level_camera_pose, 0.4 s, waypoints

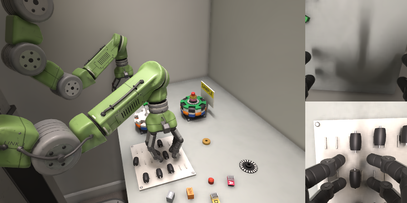R -6 474 462, 6 97 -24, -97 0 -24, 28, tips 18 -22 147, 18 22 147, -18 22 146, -18 -23 146. L -182 473 917, 0 100 0, -96 0 -28, 122, tips 18 69 147, 18 -69 147, -18 -68 147, -18 69 147. Base. Camera 513, -5 51 86, 99 10 0
R499619365506597476403500476028t500500500i500500500m500500500r500500500 L455618479500600500404500472122t500500500i500500500m500500500r500500500 B500500500

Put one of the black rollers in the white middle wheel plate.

R499621365506597476403501476004t500511499i500488499m500489499r500511499 Lt500499500i500501500
